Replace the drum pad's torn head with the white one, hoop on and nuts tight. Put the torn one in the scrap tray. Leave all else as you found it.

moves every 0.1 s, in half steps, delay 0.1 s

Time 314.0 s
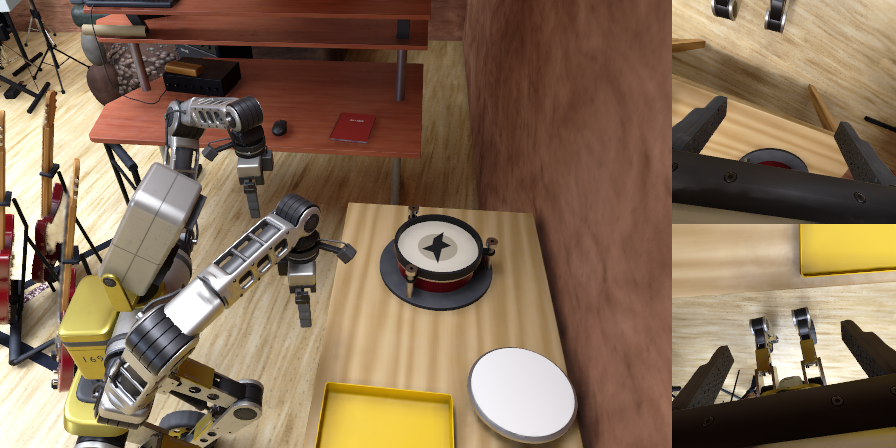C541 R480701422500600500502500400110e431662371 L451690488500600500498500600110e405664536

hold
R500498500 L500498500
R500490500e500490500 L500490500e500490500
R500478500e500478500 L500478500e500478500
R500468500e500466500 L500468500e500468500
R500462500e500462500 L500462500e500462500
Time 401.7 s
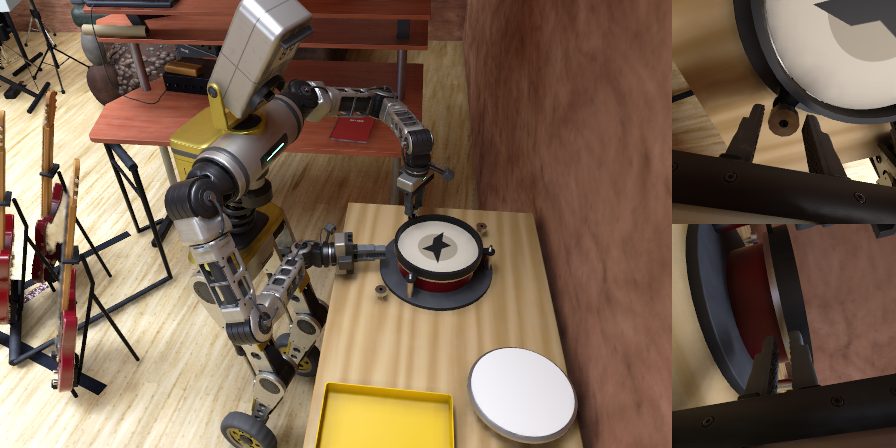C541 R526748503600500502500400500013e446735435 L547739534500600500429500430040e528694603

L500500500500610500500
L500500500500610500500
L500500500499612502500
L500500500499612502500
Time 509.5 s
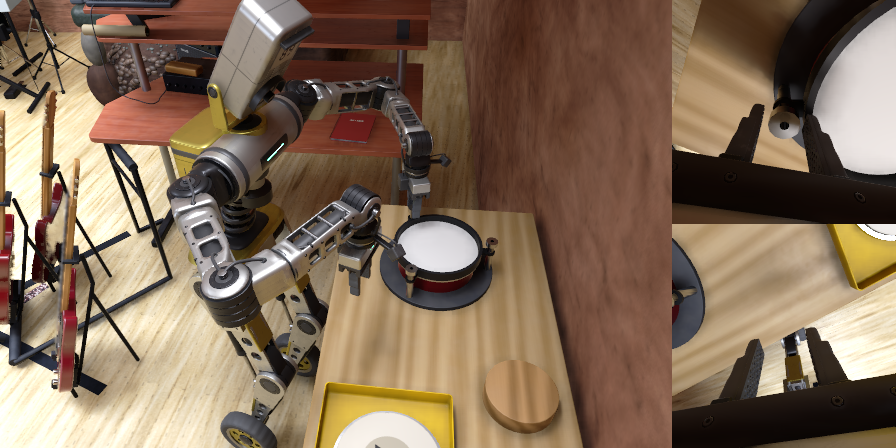C541 R507712442499600500457500410044e453664394 L547740534500600500525500403040e530688605

L500500500500388500500
L500500500502390501500
L500500500500390500500
L500500500500396500478
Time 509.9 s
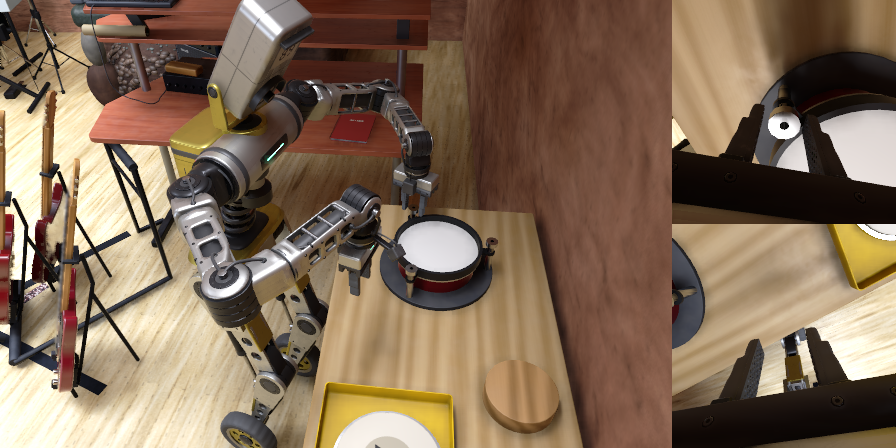C541 R507712442499600500457500410044e453664394 L547740534500600500588500452040e530690604

L500500500500432500500
L500500500500470500500
hold
hold
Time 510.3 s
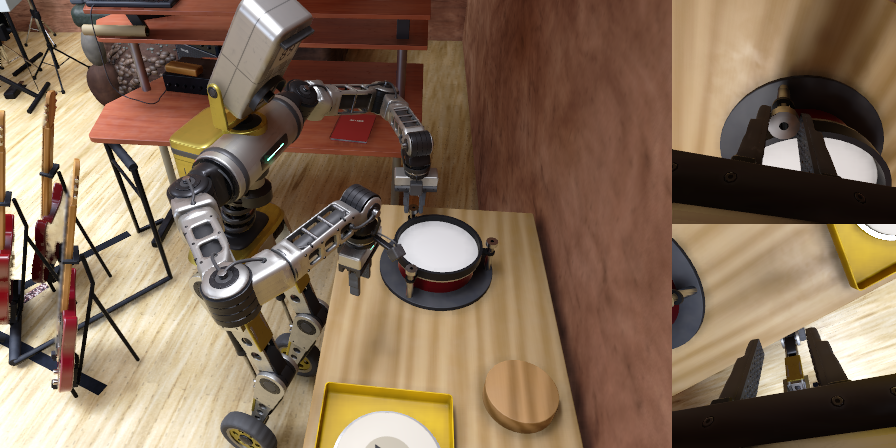C541 R507712442499600500457500410044e453664394 L547740534500600500600500492028e529691604

L500500500500548500500e503488502
L500500500500594500500
L500500500500612500500
L500500500500612500500
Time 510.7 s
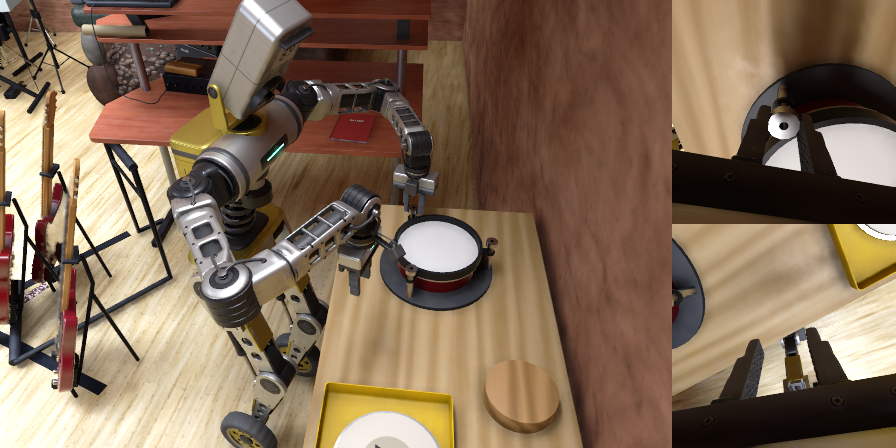C541 R507712442499600500457500410044e453664394 L547740534500600500587500451028e530689604

L500500500500612500500
L500500500500612500500
L499500502500614500500
L499502502500614500500
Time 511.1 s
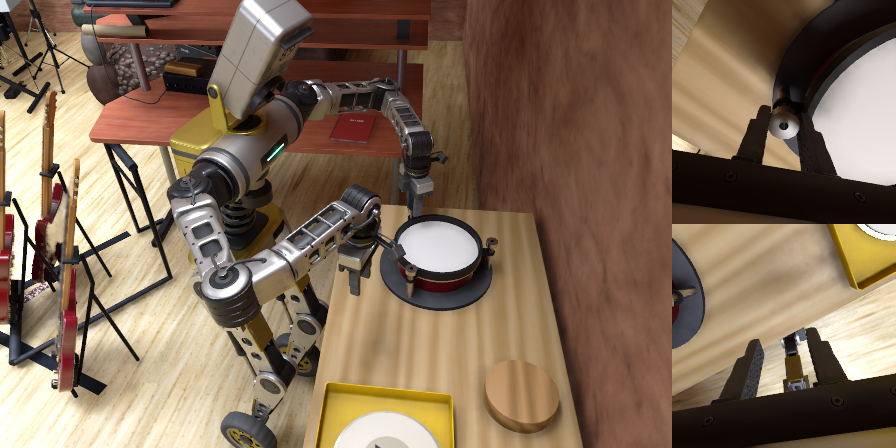C541 R507712442499600500457500410044e453664394 L547740534500600500523500403028e530688604

L499502502500612500500
L499502502500612500500
L499502502500614500500
L499502502500614500500e502488501
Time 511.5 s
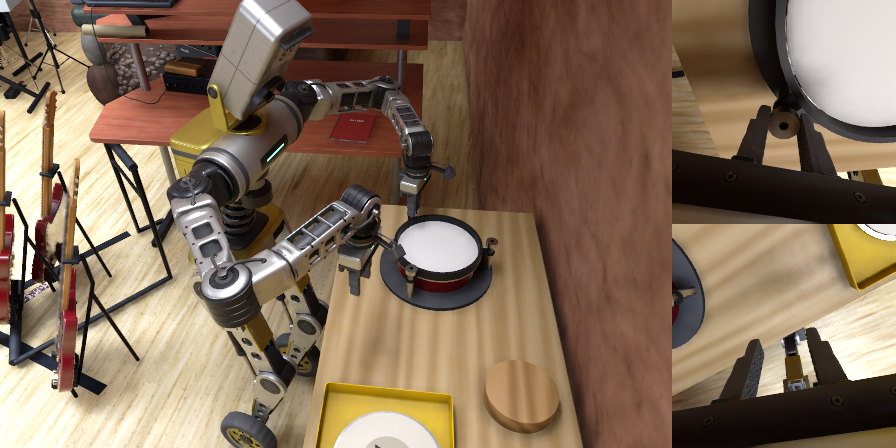C541 R507712442499600500457500410044e453664394 L547741534500600500444500417028e530688604

L499502502500614500500
L499502502500612500500
L500500500500612500500
L500500500500614500500
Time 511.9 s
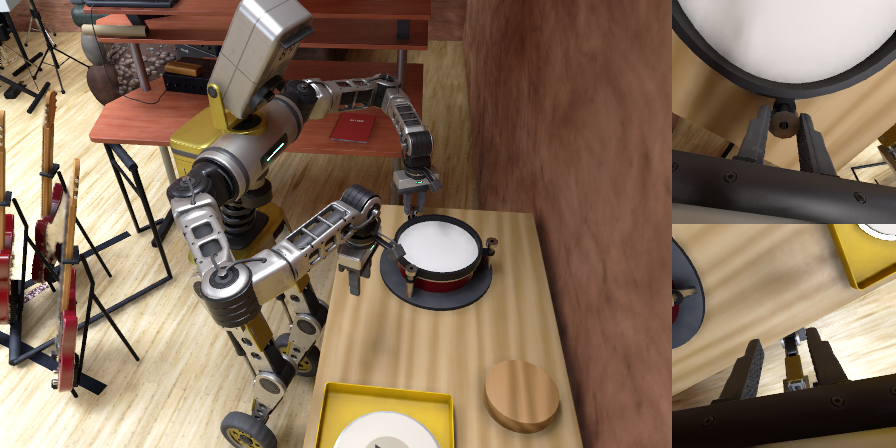C541 R507712442499600500457500410044e453664394 L547741534500600500401500486027e530686605

L499502502500614500500
L499502502500610500500
L499500502500592500500
L500500500500572500500
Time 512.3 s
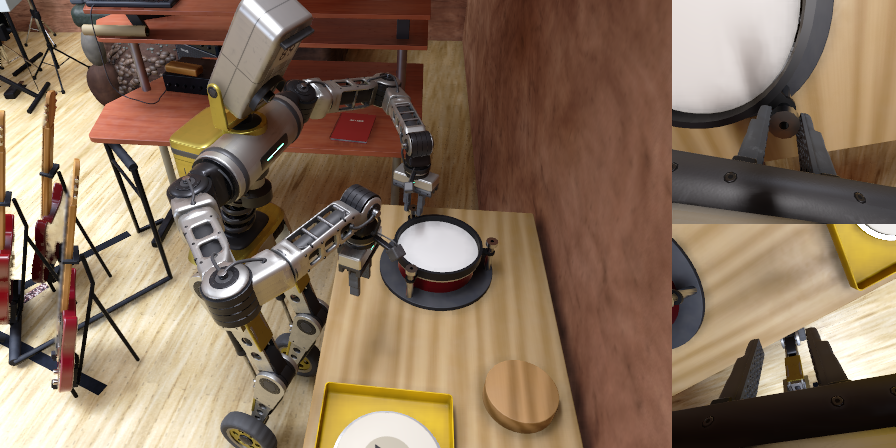C541 R507712442499600500457500410044e453664394 L547741534500600500421500562027e531685605

L500500500500562500500
L500500500500562500500
L499500502500562500500
L499500502500560500500
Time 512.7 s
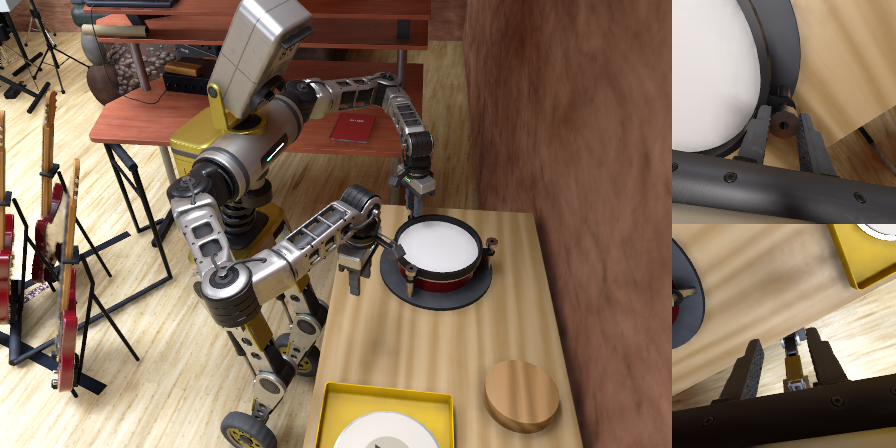C541 R507712442499600500457500410044e453664394 L547741534500600500458500591027e531685605

L499500502500560500500e502490501
L499500502500560500500
L499500502500548500500
L499500502500534500500
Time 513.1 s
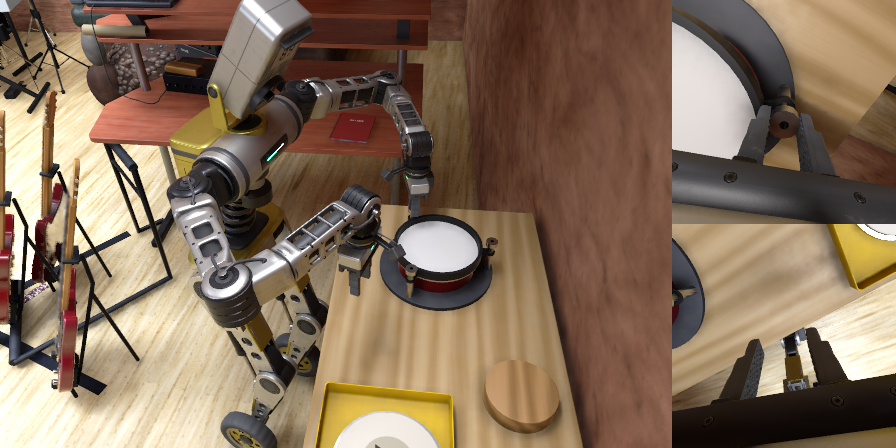C541 R507712442499600500457500410044e453664394 L547741534500600500497500600027e531683605

L500500500500488500500
hold
hold
hold
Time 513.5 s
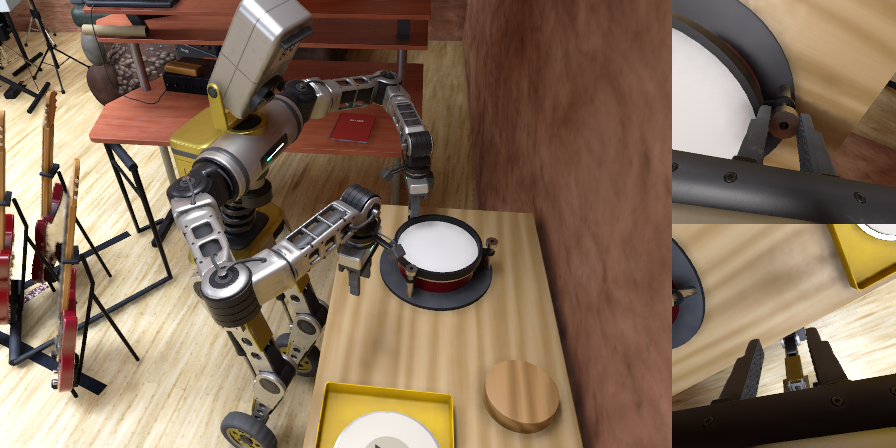C541 R507712442499600500457500410044e453664394 L547741534500600500496500600027e531683605

hold
L500500500500498500517
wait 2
L500500500500498500500
L500490500
